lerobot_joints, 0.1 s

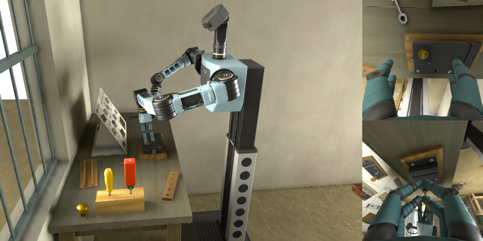R joints 93 94 -120 124 105 -45 -148, 361 -262 160, 16 55 -82, -96 28 0, 0, tips 18 -6 131, 19 7 131, -19 5 130, -19 -8 130. L joints 73 6 -93 81 -98 85 -14, 396 -53 130, -15 0 -99, -1 -100 0, 112, tips 19 66 132, 19 -65 131, -19 -65 132, -19 65 131. Torso joints 806. Base. Camera 440 1355 830, -14 -90 -40, -99 14 2
{"right_j1.pos": 93.4, "right_j2.pos": 94.4, "right_j3.pos": -119.9, "right_j4.pos": 124.5, "right_j5.pos": 105.4, "right_j6.pos": -45.3, "right_j7.pos": -148.5, "right_grip.pos": 0, "right_thumb_x.pos": 18.4, "right_thumb_y.pos": -6.5, "right_thumb_z.pos": 130.8, "right_index_x.pos": 18.6, "right_index_y.pos": 6.6, "right_index_z.pos": 130.6, "right_middle_x.pos": -18.6, "right_middle_y.pos": 5.0, "right_middle_z.pos": 130.5, "right_ring_x.pos": -18.6, "right_ring_y.pos": -8.1, "right_ring_z.pos": 130.5, "left_j1.pos": 73.2, "left_j2.pos": 5.6, "left_j3.pos": -92.9, "left_j4.pos": 81.3, "left_j5.pos": -97.6, "left_j6.pos": 85.3, "left_j7.pos": -14.0, "left_grip.pos": 100, "left_thumb_x.pos": 18.7, "left_thumb_y.pos": 66.0, "left_thumb_z.pos": 131.5, "left_index_x.pos": 18.6, "left_index_y.pos": -65.1, "left_index_z.pos": 131.4, "left_middle_x.pos": -18.6, "left_middle_y.pos": -64.9, "left_middle_z.pos": 131.5, "left_ring_x.pos": -18.6, "left_ring_y.pos": 65.1, "left_ring_z.pos": 131.4, "t1.pos": 805.6, "forward.pos": 0.0, "left.pos": 0.0, "turn_left.pos": 0.0}

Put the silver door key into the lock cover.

{"right_j1.pos": 93.4, "right_j2.pos": 94.4, "right_j3.pos": -119.9, "right_j4.pos": 124.5, "right_j5.pos": 105.4, "right_j6.pos": -45.3, "right_j7.pos": -148.4, "right_grip.pos": 0, "right_thumb_x.pos": 18.3, "right_thumb_y.pos": -4.0, "right_thumb_z.pos": 129.9, "right_index_x.pos": 18.6, "right_index_y.pos": 2.8, "right_index_z.pos": 129.1, "right_middle_x.pos": -18.6, "right_middle_y.pos": 0.9, "right_middle_z.pos": 129.4, "right_ring_x.pos": -18.6, "right_ring_y.pos": -4.7, "right_ring_z.pos": 129.1, "left_j1.pos": 73.2, "left_j2.pos": 5.7, "left_j3.pos": -92.7, "left_j4.pos": 81.2, "left_j5.pos": -97.6, "left_j6.pos": 85.3, "left_j7.pos": -12.8, "left_grip.pos": 96, "left_thumb_x.pos": 18.7, "left_thumb_y.pos": 60.0, "left_thumb_z.pos": 131.5, "left_index_x.pos": 18.6, "left_index_y.pos": -60.1, "left_index_z.pos": 131.4, "left_middle_x.pos": -18.6, "left_middle_y.pos": -59.9, "left_middle_z.pos": 131.5, "left_ring_x.pos": -18.6, "left_ring_y.pos": 60.1, "left_ring_z.pos": 131.4, "t1.pos": 805.6, "forward.pos": -0.1, "left.pos": 0.1, "turn_left.pos": 0.0}
